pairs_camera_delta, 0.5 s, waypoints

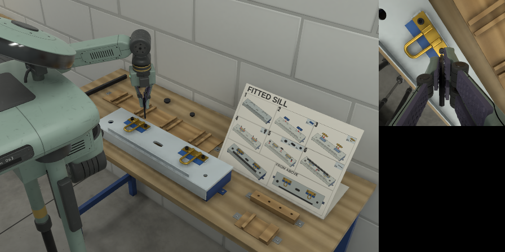R -166 -88 1490, -3 75 66, 97 -15 21, 5. Base. Camera 976, 1 -81 -59

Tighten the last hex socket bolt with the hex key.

position x=-2 y=-2 z=-3 rotation rx=+0.1 ry=-27.2 rz=-19.1 grip=-5 | base forward=+0 left=+0 turn_left=+0.0
